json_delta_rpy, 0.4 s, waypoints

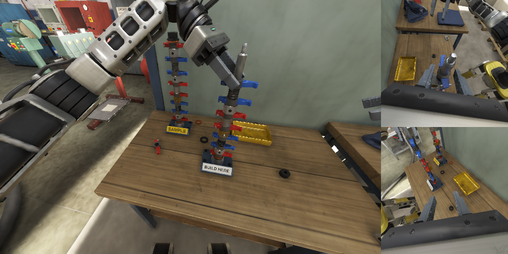R 340 -372 305, 43 63 -65, 82 -57 0, 42. L 412 -103 335, -37 -67 -65, -88 48 0, 46. Base. Head 0 42. Camera 124 0 445, 75 0 -66, 0 -100 0

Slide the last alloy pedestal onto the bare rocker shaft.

{"right": {"position": {"x": -32.7, "y": -29.7, "z": -43.2}, "rotation": {"roll": -9.8, "pitch": 6.4, "yaw": 7.8}, "grip": 0.51}, "left": {"position": {"x": 19.1, "y": 64.4, "z": 38.1}, "rotation": {"roll": -0.1, "pitch": -0.1, "yaw": 4.8}}, "head": {"pan": 0.0, "tilt": -0.1}}
